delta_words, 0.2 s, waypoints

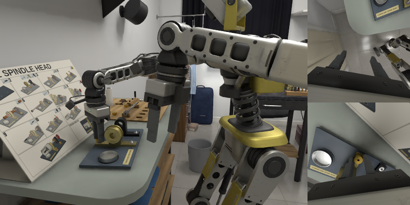R -205 325 746, 0 100 0, -62 0 79, 28. L 16 199 478, -15 99 -1, 59 10 80, 72. Base. Camera 1229, -1 26 97, 100 2 0

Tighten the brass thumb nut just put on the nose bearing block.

R ccw 30 L right 0 B500500500
